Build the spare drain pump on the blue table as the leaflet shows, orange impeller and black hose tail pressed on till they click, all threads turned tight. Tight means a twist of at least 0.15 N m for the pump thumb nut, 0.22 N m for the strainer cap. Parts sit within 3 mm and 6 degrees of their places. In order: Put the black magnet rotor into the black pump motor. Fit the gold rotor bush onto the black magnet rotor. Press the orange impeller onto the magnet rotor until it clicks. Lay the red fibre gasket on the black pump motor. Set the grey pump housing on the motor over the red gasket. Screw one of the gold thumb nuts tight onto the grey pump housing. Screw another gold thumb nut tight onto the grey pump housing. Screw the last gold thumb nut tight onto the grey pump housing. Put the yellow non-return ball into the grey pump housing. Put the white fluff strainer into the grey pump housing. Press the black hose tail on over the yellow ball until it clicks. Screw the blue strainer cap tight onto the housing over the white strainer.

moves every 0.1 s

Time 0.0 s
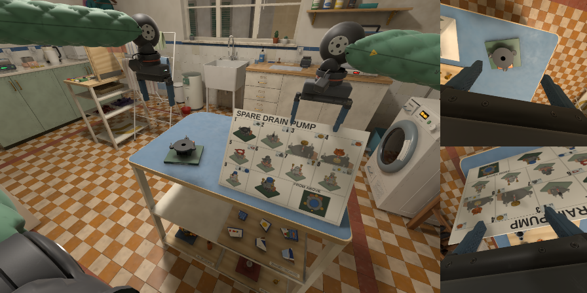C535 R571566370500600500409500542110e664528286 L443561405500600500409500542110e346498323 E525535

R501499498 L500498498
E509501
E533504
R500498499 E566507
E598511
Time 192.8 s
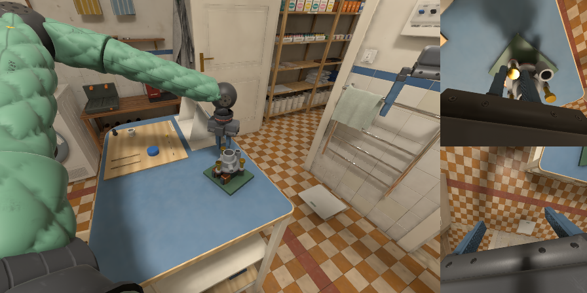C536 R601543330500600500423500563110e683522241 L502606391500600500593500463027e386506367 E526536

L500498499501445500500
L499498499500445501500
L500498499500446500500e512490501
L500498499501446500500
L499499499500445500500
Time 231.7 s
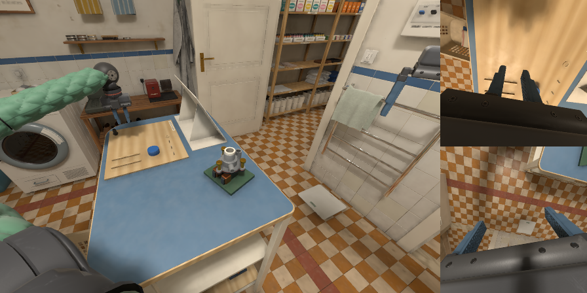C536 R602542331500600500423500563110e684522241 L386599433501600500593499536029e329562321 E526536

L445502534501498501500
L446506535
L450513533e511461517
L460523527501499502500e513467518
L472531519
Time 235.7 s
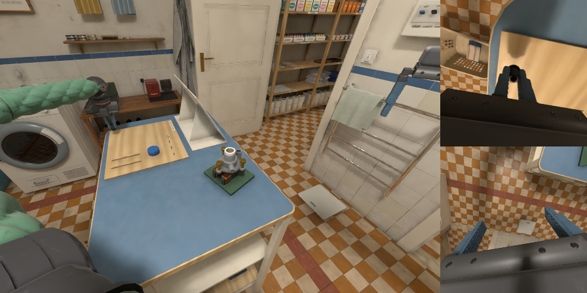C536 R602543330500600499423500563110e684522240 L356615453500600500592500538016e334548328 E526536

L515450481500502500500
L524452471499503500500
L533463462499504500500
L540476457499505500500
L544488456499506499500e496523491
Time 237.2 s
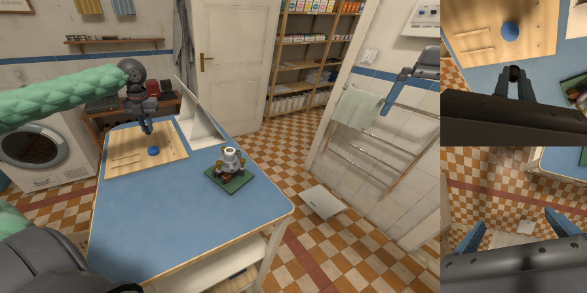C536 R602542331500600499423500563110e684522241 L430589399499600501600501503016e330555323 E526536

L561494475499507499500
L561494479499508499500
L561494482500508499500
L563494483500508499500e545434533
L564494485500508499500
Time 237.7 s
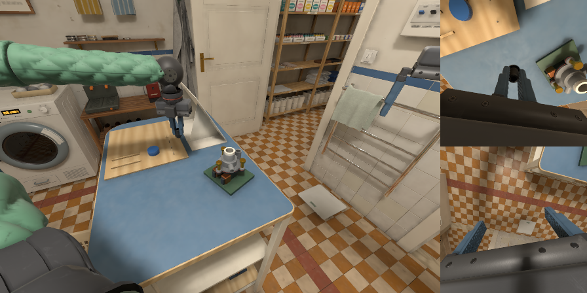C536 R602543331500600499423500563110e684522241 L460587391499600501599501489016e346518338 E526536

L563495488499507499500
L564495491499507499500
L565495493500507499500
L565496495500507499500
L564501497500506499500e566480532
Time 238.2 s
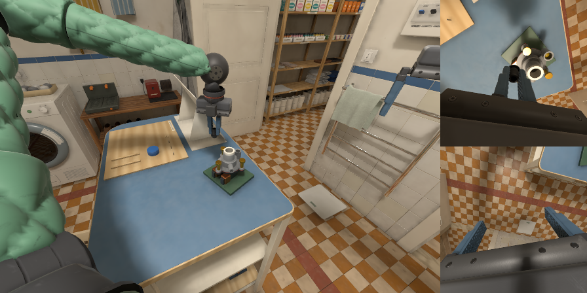C536 R601543330500600499423500563110e683522241 L498584387499600500597501475016e378492354 E526536

L560509499500504499500e564488531
L549522500500503499500
L536531500500503499500
L518529499
L506521499
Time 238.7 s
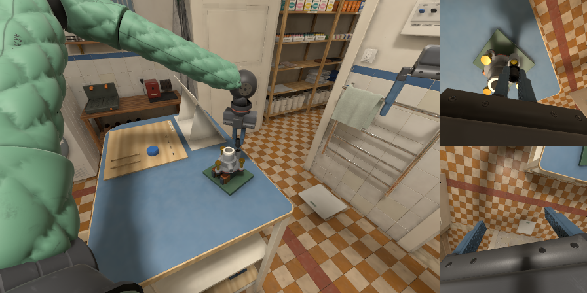C536 R601543330500600499423500563110e682522241 L516596387499600500595501470016e402490366 E526536

L500510499
L499503499500501499500
hold
hold
hold
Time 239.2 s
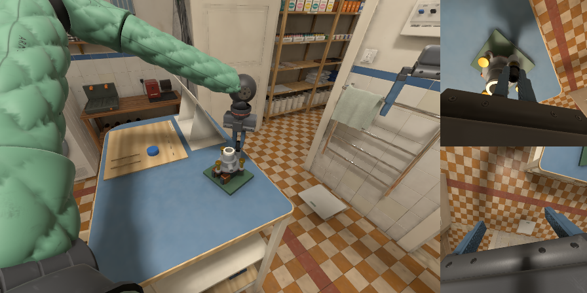C536 R601542330500600500423500563110e683522241 L517598388500600500595500469016e403491367 E526536

hold
L499499500
L499500500
hold
L499499500
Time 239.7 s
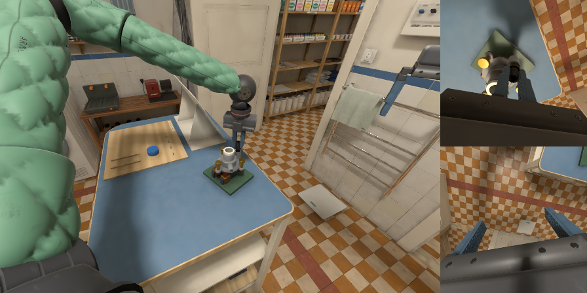C536 R601543330500600500423500563110e683522241 L517599388500600500595500470016e403491367 E526536

hold
hold
L499499499
L499501499
L500503499
L500504499
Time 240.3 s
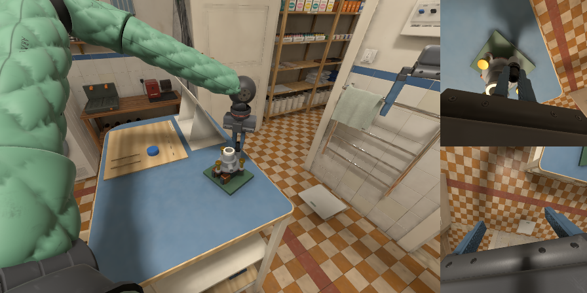C536 R601543330500600500423500563110e683522241 L517600388500600500595500469016e403492368 E526536

L499503499
L499503499
L499503499
L500503499
L499502499
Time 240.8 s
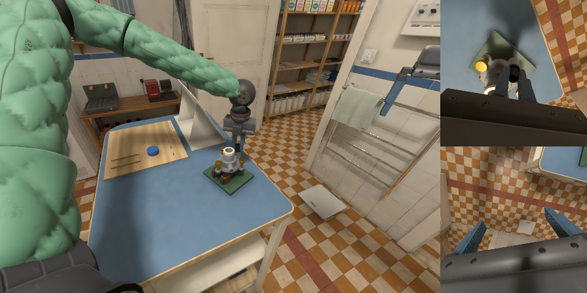C536 R601543330500600500423500563110e683522241 L517602388500600500595500470016e404492368 E526536

L499500499
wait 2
L499502499
L499504499
L499506499
L499508499
L499509499
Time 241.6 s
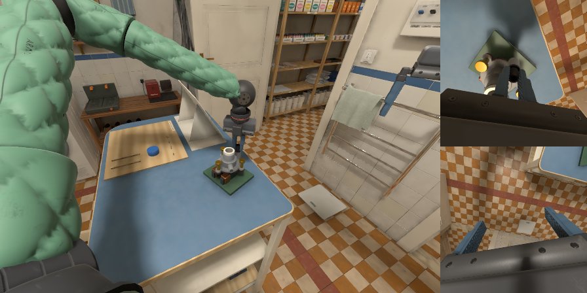C536 R601543330500600500423500563110e683522242 L517603389500600501595500470016e404493369 E526536

L499510499
hold
hold
L499505499
L499500499
L499498499
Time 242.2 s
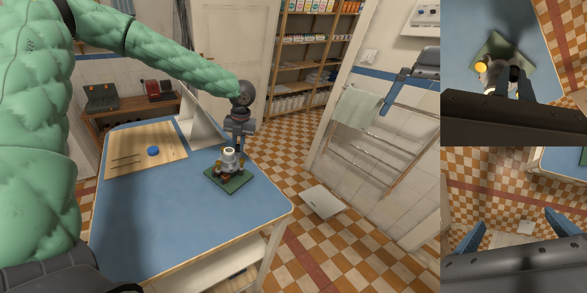C536 R601543331500600499423500563110e683522242 L517603388500600500595500469016e404493369 E526536

L499496499
hold
hold
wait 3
L499497499500500500510
hold
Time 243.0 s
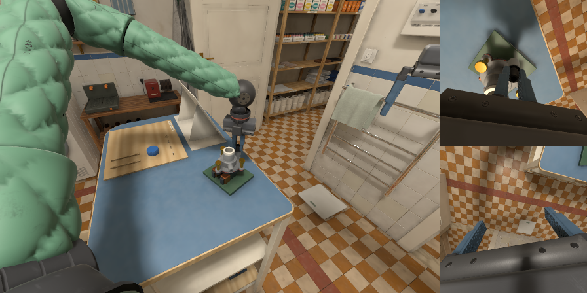C536 R601542330500600500423500563110e683522241 L517603388500600500595500469016e404493368 E526536

hold
hold
L500499499
L500492499
L498484499500499500500
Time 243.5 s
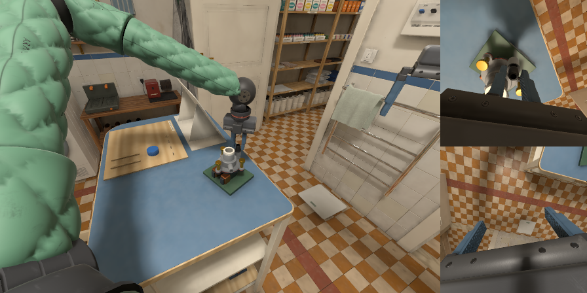C536 R601543330500600500423500563110e683522241 L517601388500600500595500469026e403492368 E526536

L492476498500498500500
L483472496500495500500
L465480495500489500500
L449491495500482500500
L440499498500474500500
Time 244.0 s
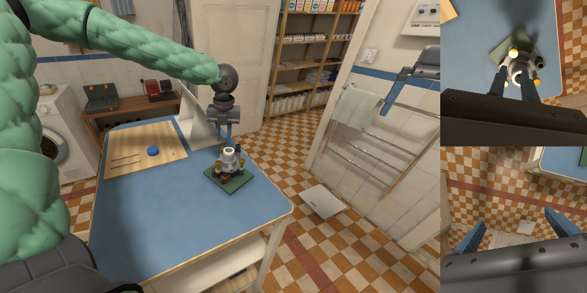C536 R601542330500600500423500563110e683522241 L499591386501600500600499491026e387491359 E526536

L436504501500467501538
L436507504500463501500e449524477
L436507508500461501500
L437508511500461501500
L438507514500461501500
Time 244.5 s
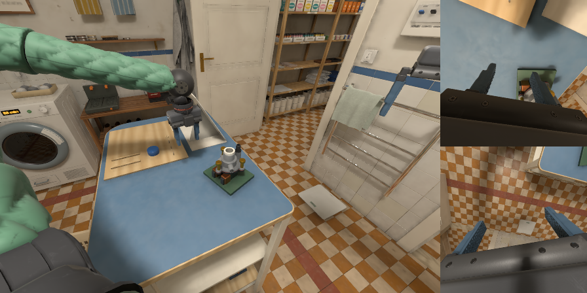C536 R601543330500600500423500563110e683522241 L465596390501600500581499558064e356505342 E526536

L440507518500461501500
L440507522500460501500e464543477
L443507526500461501500
L444509528500462501500
L446514531500462501500
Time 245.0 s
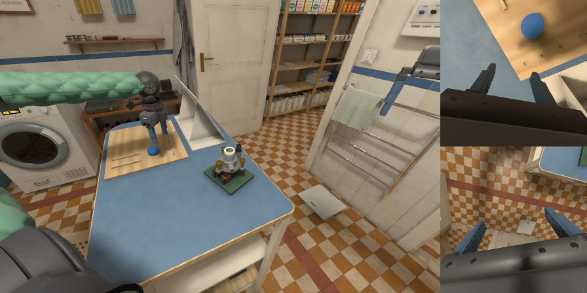C536 R602542331500600500423500563110e684522241 L435601404501600499521500598064e335532328 E526536

L451522530500465501500e489539493
L461531524501471501500
L474536516501478501500
L486530507500486502500
L494520501500493502500
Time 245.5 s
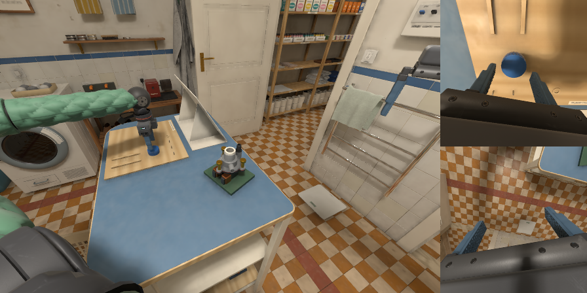C536 R602542330500600499423500563110e684522241 L420618414500600499479501598064e331549325 E526536

L498507498501497501500
L498501498501499500500
hold
hold
L499503498
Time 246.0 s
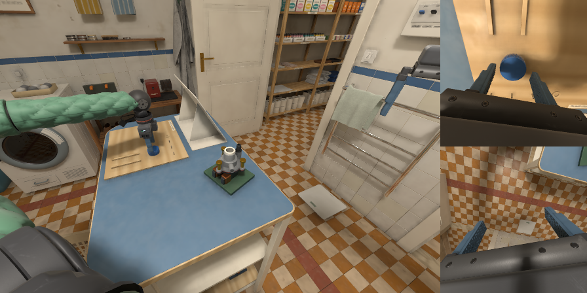C536 R602542331500600500423500563110e684522241 L420619414500600500478500598064e331549325 E526536

L499509497
L499510497
L499508498
L499504498
L499502497
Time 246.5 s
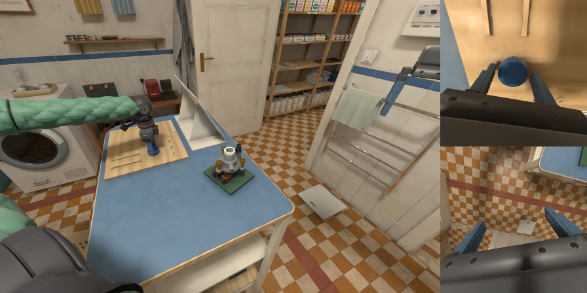C536 R602542331500600500423500563110e684522241 L420625414500600500478500598064e332547326 E526536

hold
hold
L499498498500500500484
hold
hold
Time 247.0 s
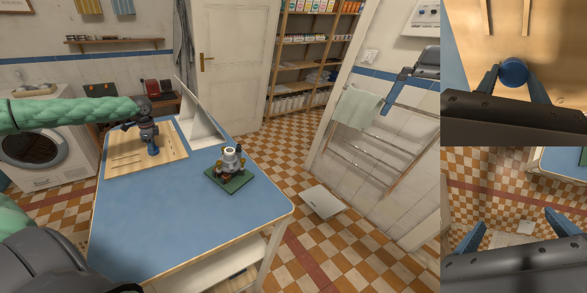C536 R602542331500600500423500563110e684522241 L420625414500600500478500598052e332546326 E526536

hold
hold
L498497497500500500495
hold
hold
L499498498
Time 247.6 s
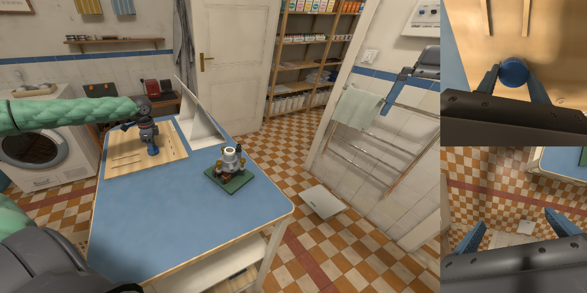C536 R602542331500600500423500563110e684522241 L420625414500600500478500598051e332547326 E526536

hold
L499493498
L499485497
L501473496501497500500
L506459494500492500500
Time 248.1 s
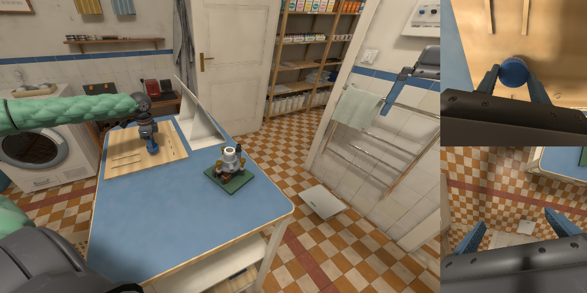C536 R602542330500600499423500563110e684522241 L420619414500600500476500597051e331548325 E526536

L517452490500485500500
L532451484500477500500
L545460479500469500500
L553471476500464500500
L556481476499462499500
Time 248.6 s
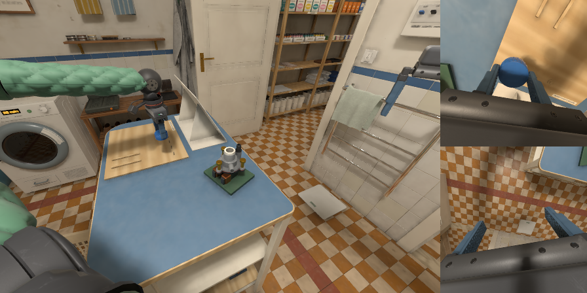C536 R602542331500600500423500563110e684522241 L439598406499600501434499575051e340520331 E526536

L558486475500460498500e544445526
L560487474500459499500e548447526
L560487474500460499500
L561486473500460499500
L560486474500460499500
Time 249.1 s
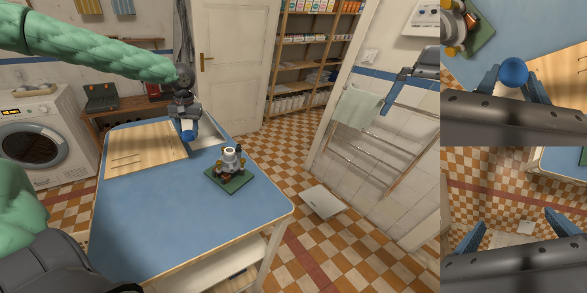C536 R602542331500600499423501563110e684522241 L468592395499600500401499516051e365490342 E526536

L560487474500460499500
L561488474500461499500e562465518
L557493476500466498500e547492526
L551501478500472498500e536514534
L536509484500481499500e524525534
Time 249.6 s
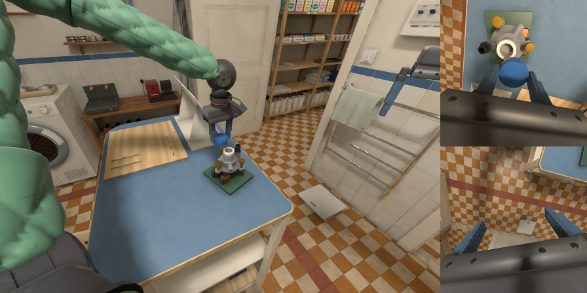C536 R601543331500600500423500563110e683522242 L502588381499600500417499445051e392478353 E526536

L517514493500490499500e511528527
L506512497500495499500e504524519
L500504499500498499500
L499499499
hold
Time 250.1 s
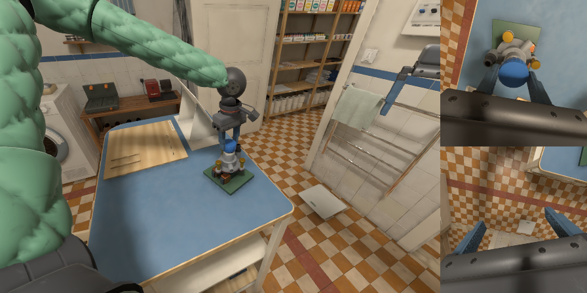C536 R601542330500600500423500563110e683522241 L508592379500600500423500437051e393485359 E526536

hold
hold
hold
L499501500
L500503500
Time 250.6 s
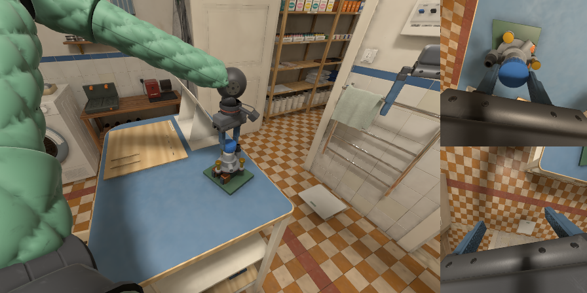C536 R601542330500600500423500563110e683522241 L508592379500600500423500437051e393485359 E526536

L500504499
L500504499
L499504499
L499504499
L499504499
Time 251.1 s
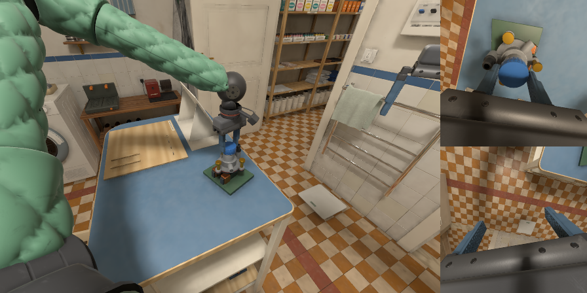C536 R601542330500600500423500563110e683522241 L508595379500600500423500437051e394486360 E526536

L500503499
L500503499
L499503499
L499503499
hold
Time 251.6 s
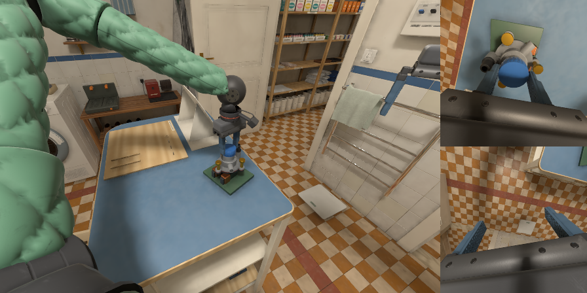C536 R601542330500600500423500563110e683522241 L508597379500600500423500437052e395487361 E526536

hold
L500500500500507499500
L500501500500518499500
L500501500500534500500e499516510
L500501500500548500500
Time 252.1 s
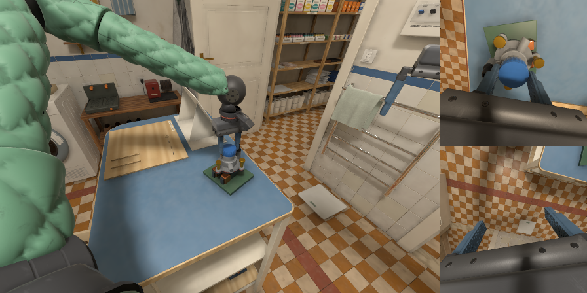C536 R601542331500600500423500563110e683522242 L508597379500600500405500469051e394490362 E526536

L500501500500554499500
L500501500500556500500e497520511
L500501500500555500500
L500501500500557499500
L500501500500555500500e499518509
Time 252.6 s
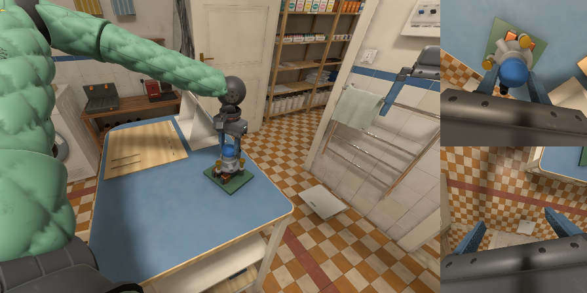C536 R601543331500600500423500563110e683522242 L507598379500600500426500567051e390498365 E526536

L500501500500556500500
L501501500499555499500
L501501500499555500500e500514508
L501501500500556500500
L501501500500556500500e501515508
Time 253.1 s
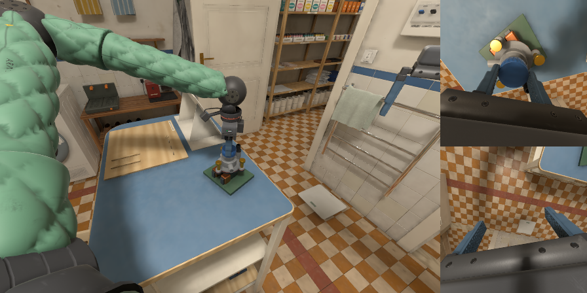C536 R601542331500600500423500563110e683522242 L507598379499600500510500599051e388505368 E526536

L501501500499557500500
L501501500499556500500e501514507
L501501499500555499500
L501500499500556499500e503514506
L501500499500556500500
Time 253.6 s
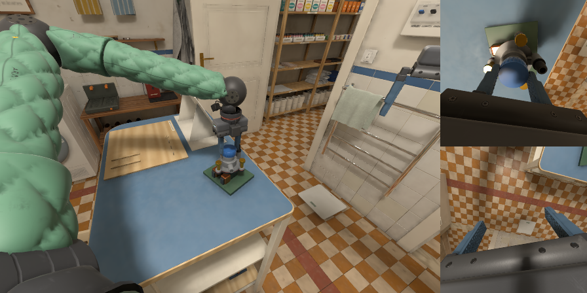C536 R601543331500600500423500563110e683522241 L508598379499600500591501541051e386511369 E526536

L501500499500556500500e502512506
L501501499500556500500
L501501499499554500500
L501500499499540500500e505500503
L501500499500525500510e507493501
